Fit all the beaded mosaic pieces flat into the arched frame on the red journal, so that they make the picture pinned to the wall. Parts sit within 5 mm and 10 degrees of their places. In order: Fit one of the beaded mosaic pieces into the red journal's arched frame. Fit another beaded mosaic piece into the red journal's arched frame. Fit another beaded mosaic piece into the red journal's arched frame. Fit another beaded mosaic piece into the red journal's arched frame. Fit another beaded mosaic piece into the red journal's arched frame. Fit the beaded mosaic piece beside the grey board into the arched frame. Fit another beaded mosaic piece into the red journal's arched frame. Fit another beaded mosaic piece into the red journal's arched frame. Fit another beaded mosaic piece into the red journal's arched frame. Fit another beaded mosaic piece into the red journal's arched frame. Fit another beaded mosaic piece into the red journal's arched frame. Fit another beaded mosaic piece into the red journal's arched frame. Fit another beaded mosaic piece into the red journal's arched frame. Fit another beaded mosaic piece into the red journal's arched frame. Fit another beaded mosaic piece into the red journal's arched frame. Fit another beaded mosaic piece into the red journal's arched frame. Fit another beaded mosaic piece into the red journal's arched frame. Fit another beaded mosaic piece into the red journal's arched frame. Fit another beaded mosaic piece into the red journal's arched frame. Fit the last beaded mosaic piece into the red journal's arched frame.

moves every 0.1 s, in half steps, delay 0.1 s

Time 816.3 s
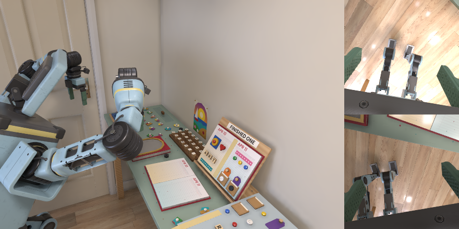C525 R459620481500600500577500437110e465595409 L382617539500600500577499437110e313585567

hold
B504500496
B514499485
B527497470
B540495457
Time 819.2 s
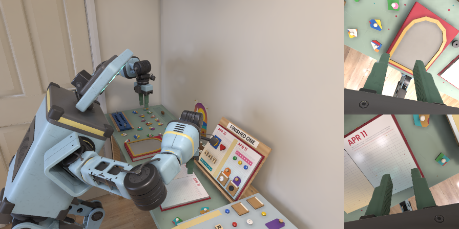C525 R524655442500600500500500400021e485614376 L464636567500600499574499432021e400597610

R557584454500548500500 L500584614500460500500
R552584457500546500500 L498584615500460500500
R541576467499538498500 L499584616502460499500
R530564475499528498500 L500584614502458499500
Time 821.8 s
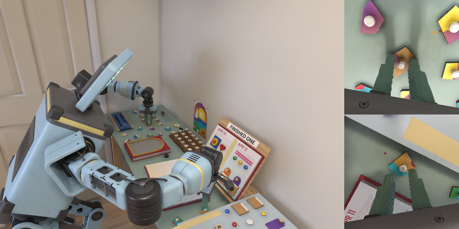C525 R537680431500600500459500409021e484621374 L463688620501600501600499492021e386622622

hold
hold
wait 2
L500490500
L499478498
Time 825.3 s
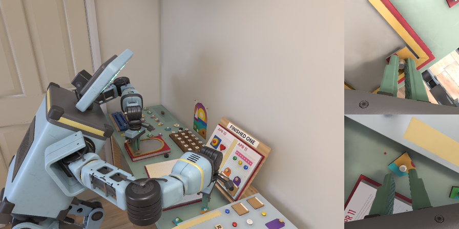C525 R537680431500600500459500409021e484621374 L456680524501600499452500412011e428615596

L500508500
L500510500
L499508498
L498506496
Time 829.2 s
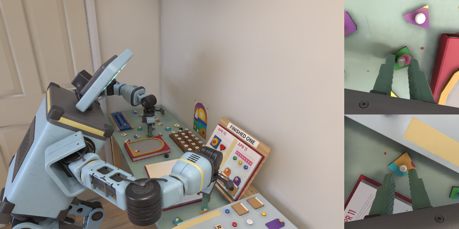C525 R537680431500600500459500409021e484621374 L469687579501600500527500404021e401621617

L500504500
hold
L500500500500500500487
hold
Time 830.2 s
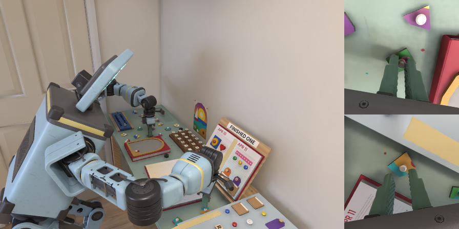C525 R537680431500600500459500409021e484621374 L469688579501600500527500404011e401622617

L498460496500498500500
Re500502500 L495444491502492499500e496468497
L486444478500480500500
L475456461501466502500
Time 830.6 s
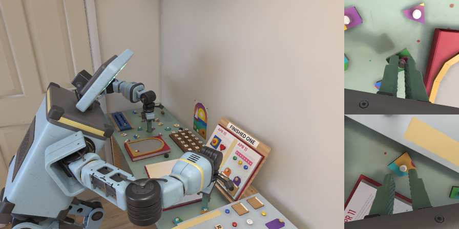C525 R537680431500600500459500409021e484622374 L467677577501600500534500406011e400616616

L464474442500452500500
L455490424500440500500
L448498416498434501500e512478489
L447500413498434501500
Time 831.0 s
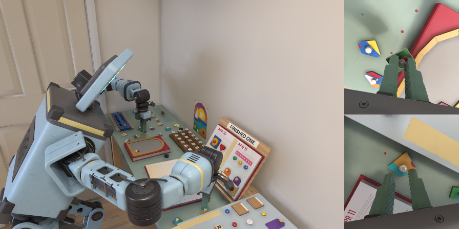C525 R537680431500600500459500409021e484622374 L459673564501600501565500424011e401613615

L449500421500436500500
L457500432500442500500
L469508451498456501500
L480518467497470499500
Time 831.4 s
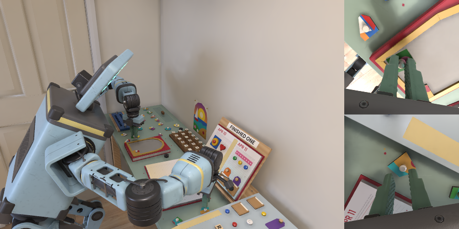C525 R537680431500600500459500409021e484622374 L449673547500600501592500460011e406609612

L492522484499484498500
L497520495500494500500e507502496
hold
L500502500
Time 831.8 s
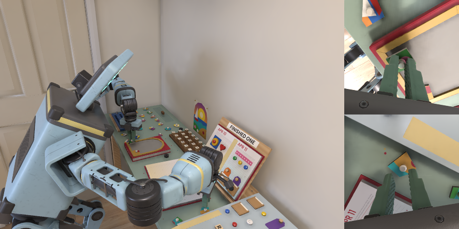C525 R537680431500600500459500409021e484622374 L447678544500600500596500470011e409609610

hold
hold
L501508502
L501514502
L499512503
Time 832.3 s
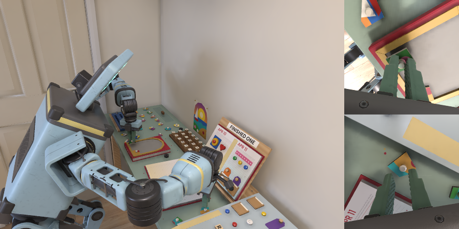C525 R537680431500600500459500409021e484622374 L447679544500600500595500470011e409610610

L500508500
L500508500
L500510500
L498508501
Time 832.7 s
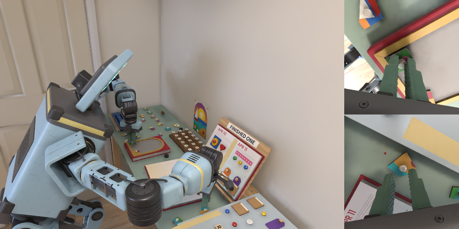C525 R537680431500600500459500409021e484622374 L447681545500600500595500470011e409611611

L496504500
L496502500
hold
hold
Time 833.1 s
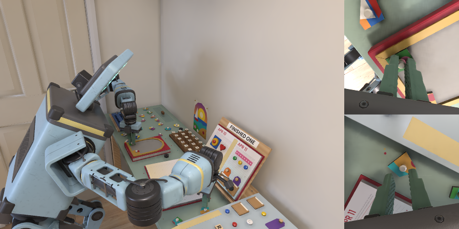C525 R537680431500600500459500409021e484622374 L446682545501600500595499470011e409612611

L500500500498500501510
L500500500500500500507
hold
hold
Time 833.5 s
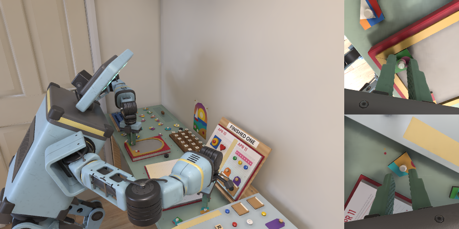C525 R537680431500600500459500409021e484622374 L446682545501600500595500470018e409612611

L500494500
L500486500
L500476504
L500468509
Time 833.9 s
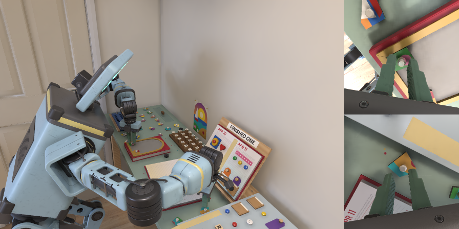C525 R537680431500600500459500409021e484622374 L446680545501600500595499470018e409611611

L502472524500496500503
L506486545500492500500
L508496570500490500500e448502526
L510500595501486502500
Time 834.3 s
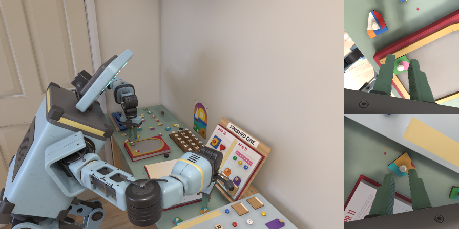C525 R537680431500600500459500409021e484622374 L447675552501600500597499474021e403610614

L511500610500484500500
L513502618500484500500
L513502622501484502500
L513502622501484502500e448510514
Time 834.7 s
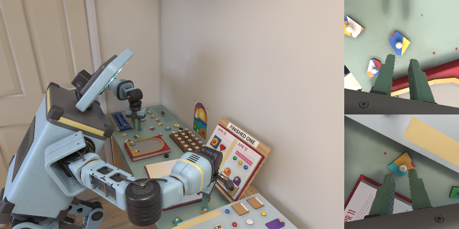C525 R537680431500600500459500409021e484621374 L450675577500600500599500486021e388613620

L513502622500484500500
L515500621502484499500
L515500621502484499500
L515500621500484500500
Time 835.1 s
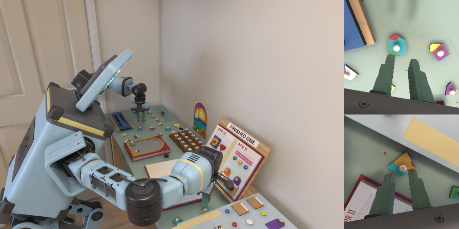C525 R537680431500600500459500409021e484621374 L453675604500600500600500498021e378616623

L515500621500484500500e500502500
L516500623502484499500e512498498
L518500622502484499500
L515500621503484501500
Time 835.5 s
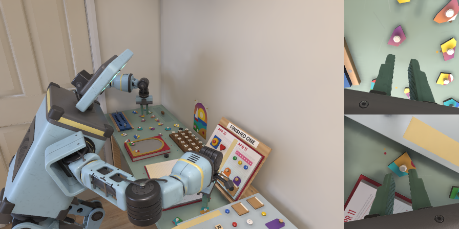C525 R537680431500600500459500409021e484622374 L456675635500600499599500512021e380618623

L516500614503486501500
L515500601500486500500
L515504587500488500500
L513516570502490499500
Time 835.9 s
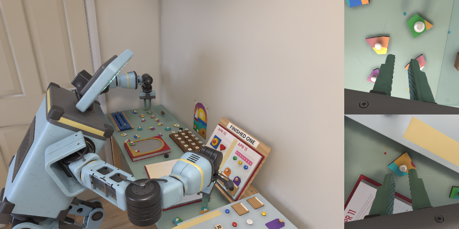C525 R537680431500600500459500409021e484622374 L458675656500600499598501521021e388619621

L509524552502492499500
L506524528
L506518511502498499500
L504510503
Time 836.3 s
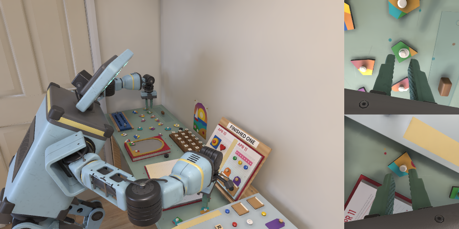C525 R537680431500600500459500409021e484622374 L460680665500600500597500526021e398623618

hold
hold
L500506500502500499500
L501514502
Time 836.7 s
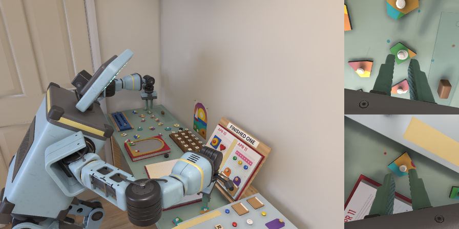C525 R537680431500600500459500409021e484622374 L460681665500600500596500526021e399624618

L501522502
L502524499
L500524500
L500520500502500499500
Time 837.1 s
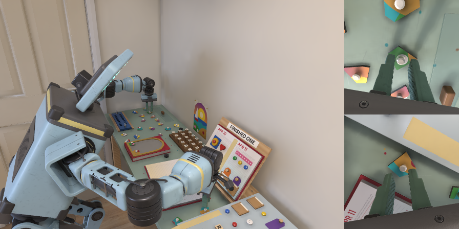C525 R537680431500600500459500409021e484622374 L460685666500600501596500526021e399626618

L500512500
hold
hold
L500500500500500500487
hold
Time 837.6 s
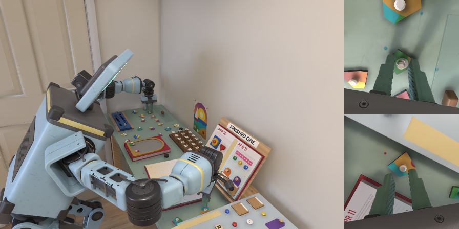C525 R537680431500600500459500409021e484622374 L460688666501600502596499526021e398627619

hold
hold
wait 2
L500490500
L502478499
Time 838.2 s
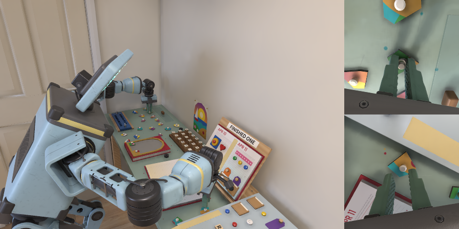C525 R537680431500600500459500409021e484622374 L460687666501600502596499526011e398626619

L500458496500502500500
L500444487500508500500
Re498500501 L496444468500518500500e472464506
L495454448498528501500
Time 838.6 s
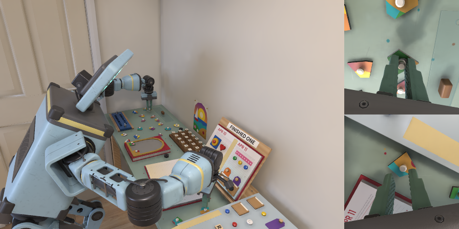C525 R537680431500600500459500409021e484622374 L460679664501600502597499524011e396623619

L492474425498540501500
L492488404500550500500
L491496389500554500500
L490500380498556501500
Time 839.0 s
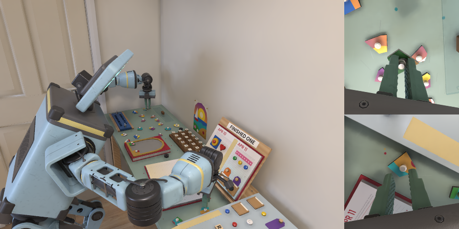C525 R537680431500600500459500409021e484622374 L458673645501600502599499490011e382618622

L489500379498558501500
L489500379498558501500e485492501
L491500378498558501500e493488499
L490500376498558501500
